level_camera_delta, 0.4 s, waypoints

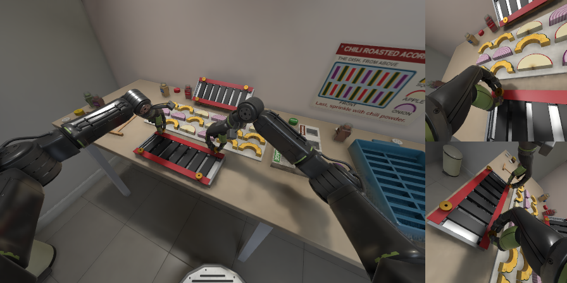R 14 448 425, 1 100 -1, -90 1 44, 11, tips 15 35 124, 23 60 125, 7 61 125, -10 43 56, -22 41 51. L -234 451 548, 0 100 -1, 6 -1 -100, 19, tips 14 -29 124, 24 -63 125, 6 -62 126, -10 -43 56, -22 -42 50. Base. Head 0 44. Camera 511, 0 70 72, 100 0 0

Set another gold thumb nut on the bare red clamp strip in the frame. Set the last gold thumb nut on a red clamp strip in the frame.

R497501502500500500489t501510497i499496499m500495498r500500500l501499501 L498501501500499501484t501490498i499506498m500504498r500500500l500500500 B500500500
